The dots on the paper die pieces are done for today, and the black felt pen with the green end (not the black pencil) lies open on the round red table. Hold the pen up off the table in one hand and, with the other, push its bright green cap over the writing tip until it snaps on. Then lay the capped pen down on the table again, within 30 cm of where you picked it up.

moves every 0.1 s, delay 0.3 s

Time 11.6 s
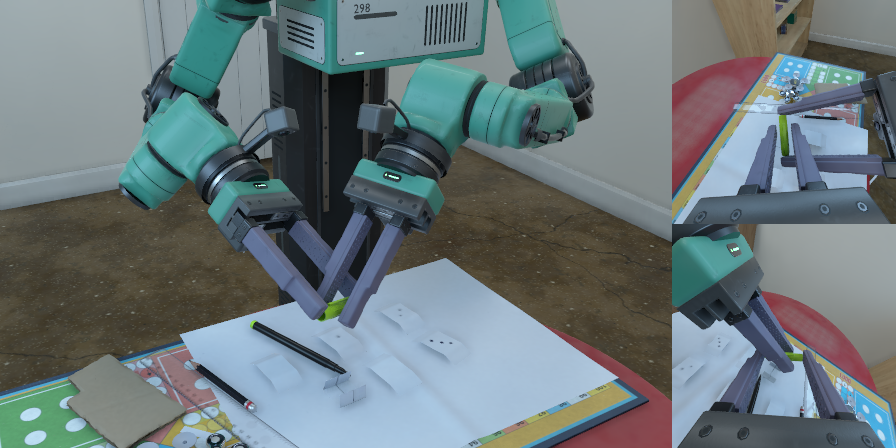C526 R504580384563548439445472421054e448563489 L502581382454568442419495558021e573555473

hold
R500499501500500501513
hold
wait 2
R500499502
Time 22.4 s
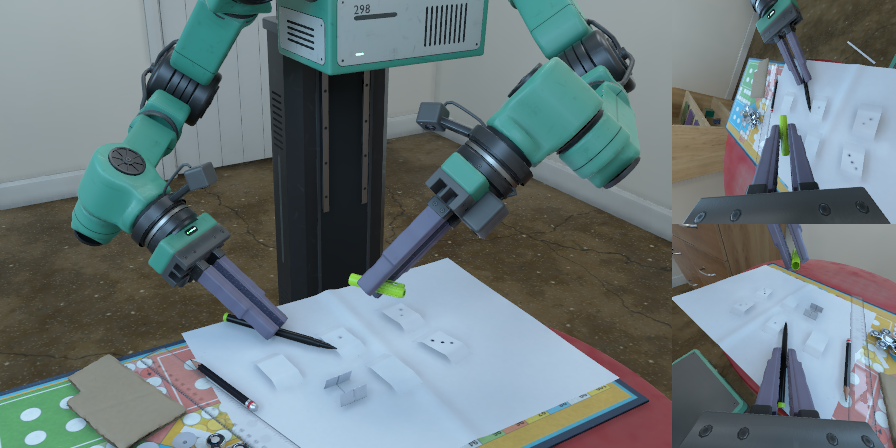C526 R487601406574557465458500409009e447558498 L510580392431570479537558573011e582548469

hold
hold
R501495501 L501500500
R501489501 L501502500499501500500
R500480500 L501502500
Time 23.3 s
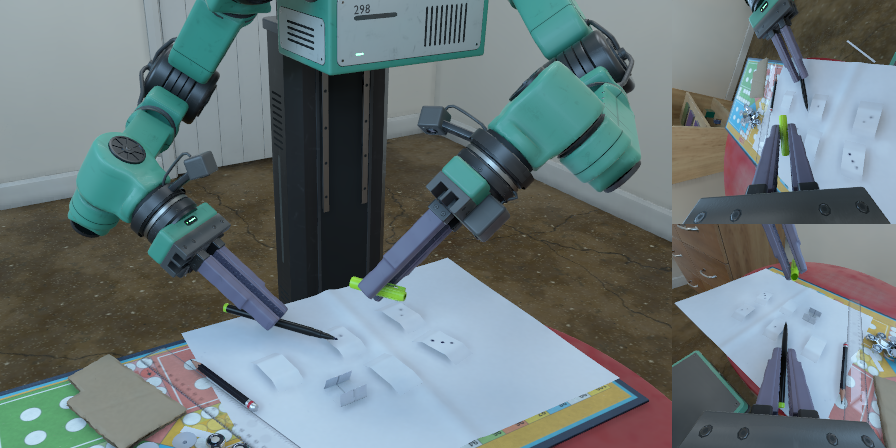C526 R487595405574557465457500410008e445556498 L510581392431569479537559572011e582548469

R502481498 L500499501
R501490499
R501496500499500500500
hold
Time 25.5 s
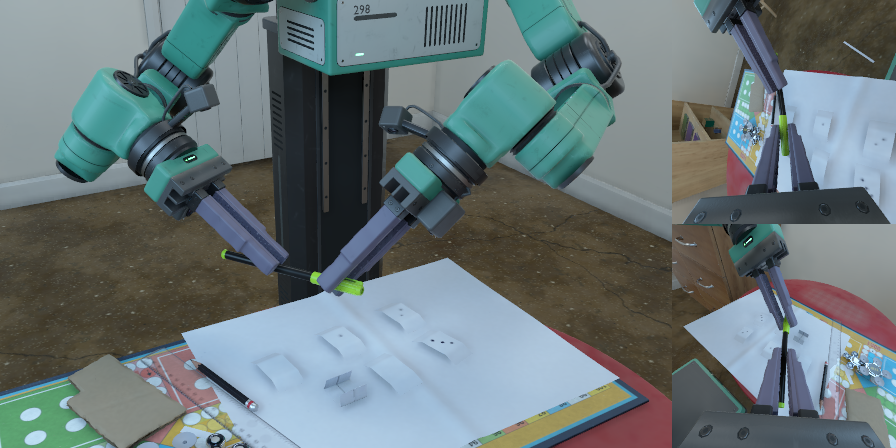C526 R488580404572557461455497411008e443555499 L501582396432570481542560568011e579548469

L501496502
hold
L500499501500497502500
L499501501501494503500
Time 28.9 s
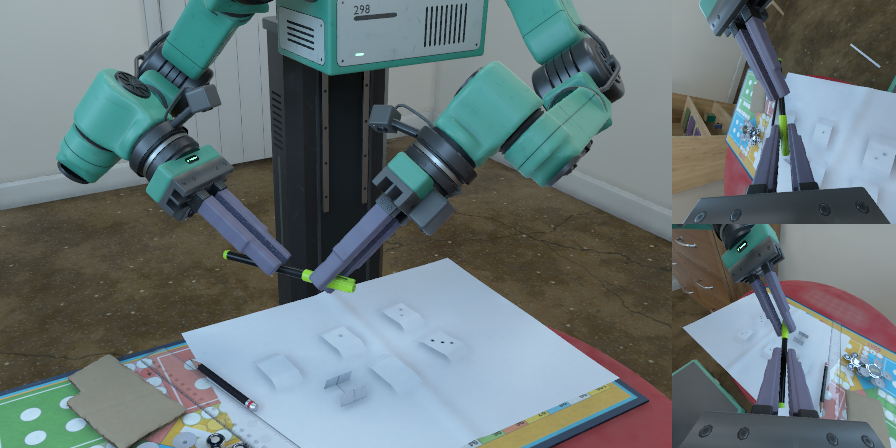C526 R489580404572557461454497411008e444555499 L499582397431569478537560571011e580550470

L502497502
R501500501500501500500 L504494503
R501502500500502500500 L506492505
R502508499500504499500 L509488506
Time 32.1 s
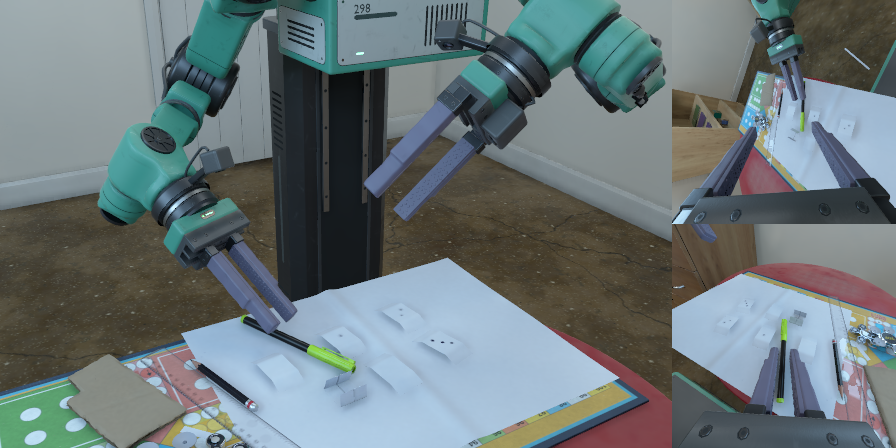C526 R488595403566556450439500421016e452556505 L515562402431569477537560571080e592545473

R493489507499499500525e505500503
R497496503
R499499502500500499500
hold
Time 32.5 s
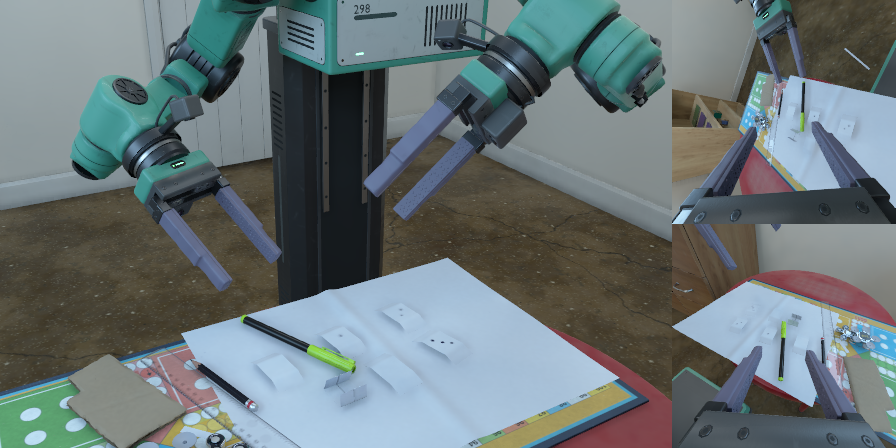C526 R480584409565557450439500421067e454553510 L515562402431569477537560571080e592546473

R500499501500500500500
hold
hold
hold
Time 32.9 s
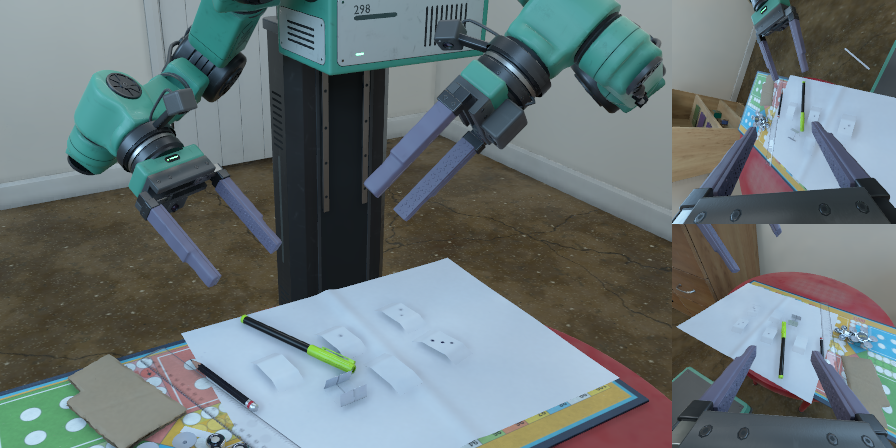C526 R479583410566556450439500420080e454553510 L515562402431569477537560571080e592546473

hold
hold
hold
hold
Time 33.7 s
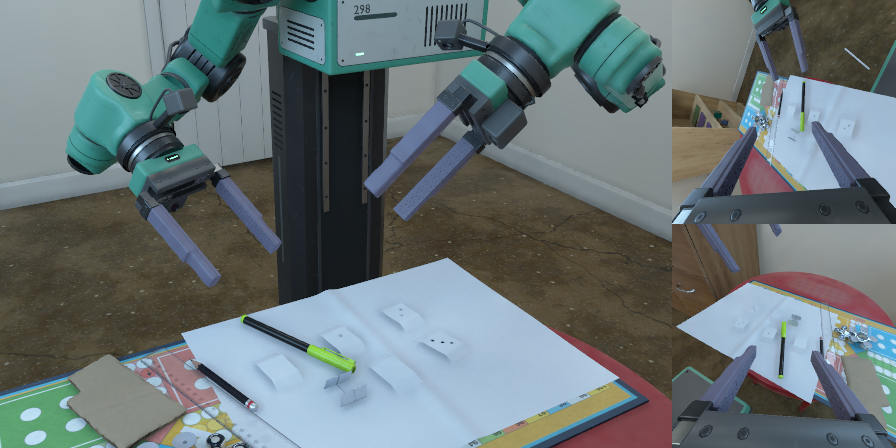C526 R479583410566556450439500420080e454553510 L515562402431569477537560571080e592546473

done
